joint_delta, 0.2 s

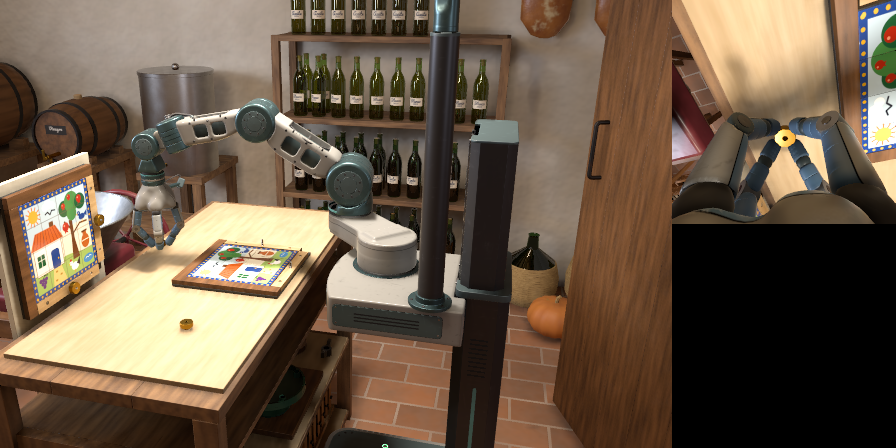R joints 45 -54 50 60 1 69 -112, 678 -43 896, 1 0 -100, -50 87 -1, 23, tips 0 -20 157, 22 0 157, 0 22 158, -20 0 157. Torso joints 571. Base. Camera -165 1301 1510, 24 -90 -35, -97 -26 0

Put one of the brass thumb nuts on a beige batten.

R624384438606490459420485t500516492i476500488m501475487r521500488 B500500500
